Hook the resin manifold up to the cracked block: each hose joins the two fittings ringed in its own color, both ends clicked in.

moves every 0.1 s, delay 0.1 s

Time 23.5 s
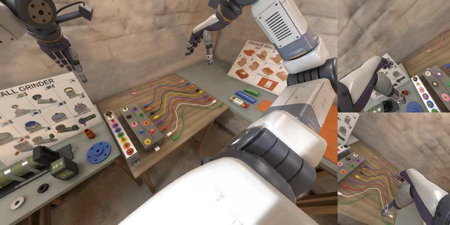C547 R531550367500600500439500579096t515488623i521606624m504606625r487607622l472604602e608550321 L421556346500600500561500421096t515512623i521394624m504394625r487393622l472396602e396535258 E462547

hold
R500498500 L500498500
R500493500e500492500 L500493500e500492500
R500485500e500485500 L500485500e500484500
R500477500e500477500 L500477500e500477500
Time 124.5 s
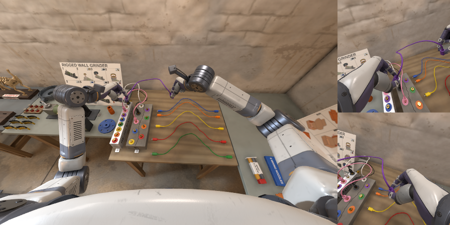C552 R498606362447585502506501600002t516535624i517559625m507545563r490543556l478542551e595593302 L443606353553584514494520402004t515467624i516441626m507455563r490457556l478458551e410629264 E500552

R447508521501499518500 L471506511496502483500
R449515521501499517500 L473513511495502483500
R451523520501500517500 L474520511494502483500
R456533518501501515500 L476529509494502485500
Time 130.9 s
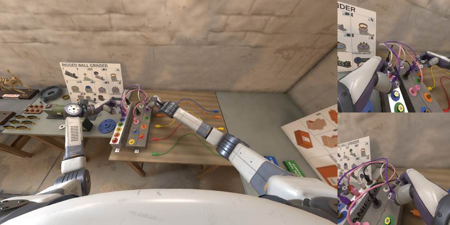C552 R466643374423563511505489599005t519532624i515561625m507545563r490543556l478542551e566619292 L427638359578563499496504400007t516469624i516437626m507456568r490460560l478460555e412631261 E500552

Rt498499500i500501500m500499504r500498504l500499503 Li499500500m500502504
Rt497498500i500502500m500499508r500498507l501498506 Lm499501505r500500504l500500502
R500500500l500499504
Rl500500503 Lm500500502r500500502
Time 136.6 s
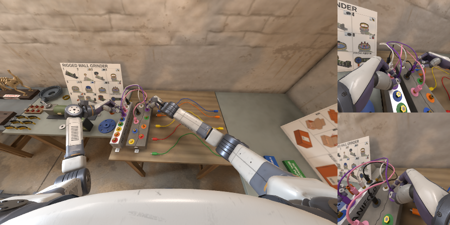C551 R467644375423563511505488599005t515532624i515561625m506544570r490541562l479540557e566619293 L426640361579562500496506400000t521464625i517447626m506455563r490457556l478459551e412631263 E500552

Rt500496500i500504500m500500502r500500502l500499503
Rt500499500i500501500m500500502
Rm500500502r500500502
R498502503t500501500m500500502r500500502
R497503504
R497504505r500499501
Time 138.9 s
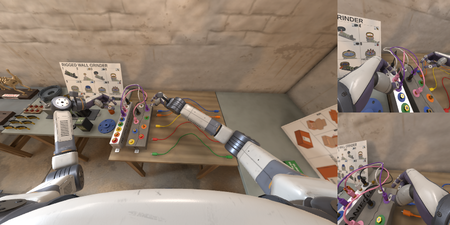C552 R480633374430571511504489599010t515529624i515565625m507544574r490540566l479539560e578614294 L419622360571571499496503400010t515471624i515435625m506456573r490459564l479461559e405625265 E500552

R541475502498501480500 L507453501500499519500m500500502r500500502
R547478504498501480500 L512458503500499520500
R552482504498500481500e531468510 L519465505500500520500
R554486504498500481500e531470505 L525472507501500519500
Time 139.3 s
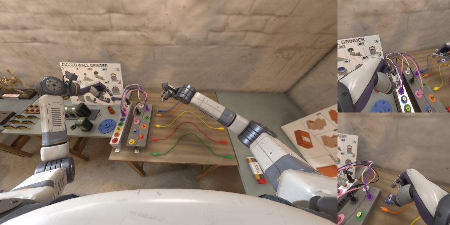C552 R497626375449586510503490599010t515529624i515565625m507544574r490540566l479539560e590602299 L422608362551586500496502400010t515471624i515436625m506456574r490460566l478461560e399618272 E500552

R556490504499501482500e529473502 L532481508501500518500
R557494504499501481500e527476498 L538488510501499518500
R557498503498501481500e526479496 L543495512500499518500
R556498504498501482500e523480495 L546498513500499518500
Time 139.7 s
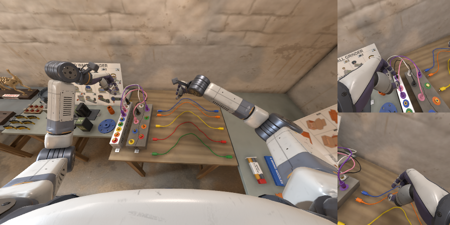C552 R523623377475597509502491600010t515529624i515565625m507544574r490540566l479539560e601592299 L438603366525597501497502400010t515471624i515436625m506456574r490460566l478461560e401612282 E500552

R557501504498501482500e522482494 L547501513500499519500
R557503504499501482500e520484493 L547500513501500519500
R556507504499501482500e518487492 L546500512501500518500
R555510504499501481500 L546499512500500518500
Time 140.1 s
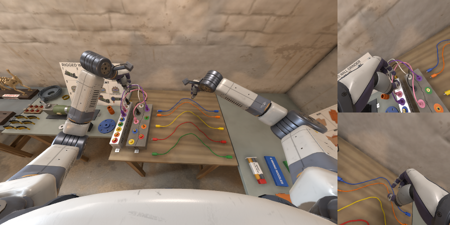C552 R544625378497600507501493600010t515529624i515565625m507544574r490540566l479539560e609586296 L453603370503600502496502400010t515471624i515436625m506456574r490460566l478461560e411607294 E500552

R554515504498501482500 L545500512500499517500
R553520504498501482500 L545502513500499518500
R551525503499501482500 L545509513501499518500
R549528503499501481500 L546517513501500519500e537484520
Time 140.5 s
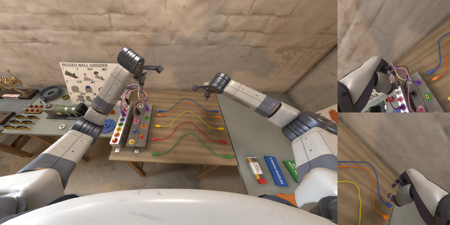C552 R569633379525597505501495600010t515529624i515565625m507544574r490540566l479539560e614584292 L472605376475597502497502400010t515471624i515436625m506456574r490460566l478461560e426601305 E500552

R543528503499501481500 L542531511501500518500e531487515
R535528503499501481500 L536543510500499518500e532493509
R525528502499501482500 L528553508500499518500e532503502
R519528502499501483500 L523557506501500517500
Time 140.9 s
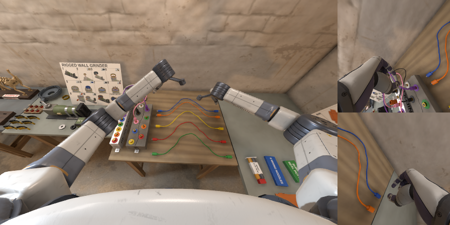C552 R582643380546589503501496600010t515529624i515565625m507544574r490540566l479539560e613586291 L484619379454589502498501400010t515471624i515436625m506456574r490460566l478461560e439598309 E500552

R513528501499500484500 L516559504501500516500
R507527500499500486500e485509509 L510559502501500513500
R503524500499500490500 L505556500500500510500
R500519500500501493500 L502550500500500506500
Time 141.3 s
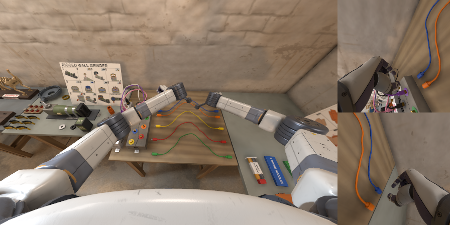C552 R587654380563578501501498600010t515529624i515565625m507544574r490540566l479539560e608590294 L488644380437577502498501400010t515471624i515436625m506456574r490460566l478461560e450603306 E500552

R499515500 L500542499e510506495
R499512500 L500533499e504500500
R500508500 L500522500501500500500e502498502
R500506500 L500516500e502499501
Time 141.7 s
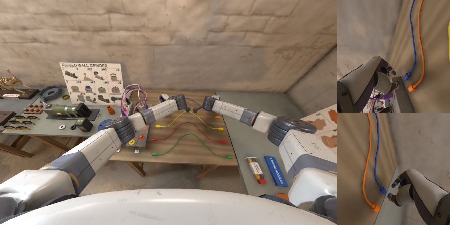C552 R587658380564577501502498600010t515529624i515565625m507544574r490540566l479539560e606593295 L488656380435576503498502400010t515471624i515436625m506456574r490460566l478461560e453604305 E500552

L500509500e501498501
R500501500 L500505500e500496502
hold
hold
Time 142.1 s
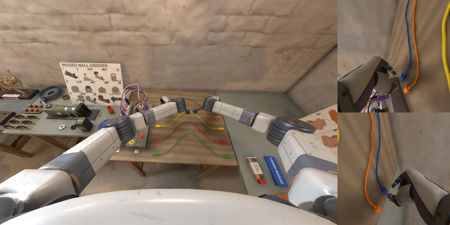C552 R587659380564577501502498600010t515529624i515565625m507544574r490540566l479539560e605593295 L488659380435576503498502400010t515471624i515436625m506456574r490460566l478461560e453603306 E500552

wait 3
R501499499
R502498498
hold
hold
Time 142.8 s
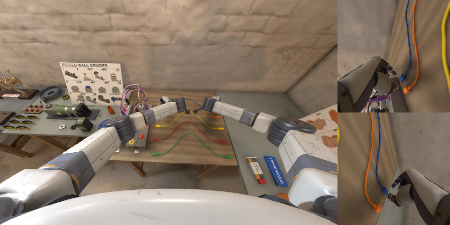C552 R587659380564577501502497600010t515529624i515565625m507544574r490540566l479539560e606593294 L488659380436576503498502400010t515471624i515436625m506456574r490460566l478461560e453603306 E500552

hold
R500502500 L500502501
R500504499 L500504501e500497502
R501507499 L500506500e501496503
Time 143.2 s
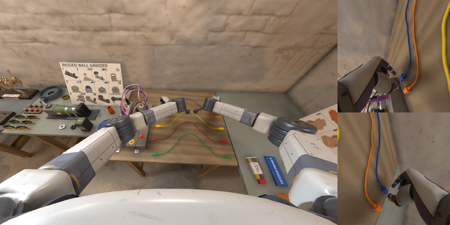C552 R587659379564577501502497600010t515529624i515565625m507544574r490540566l479539560e606593294 L488659380436576503498502400010t515471624i515436625m506456574r490460566l478461560e454603306 E500552

R501509499 L499508500e501496502
R500510500 L500510500e503498500
R499511499 L500511500e504499500
R500510500 L500510501e504498501
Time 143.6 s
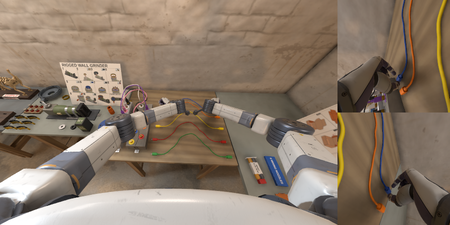C552 R587664379564577501502498600010t515529624i515565625m507544574r490540566l479539560e605595294 L488664380435576503498502400010t515471624i515436625m506456574r490460566l478461560e455602306 E500552

R501509500 L500509500e503498501
R500506500 L501505500
L501503500
R500501500 L500501500
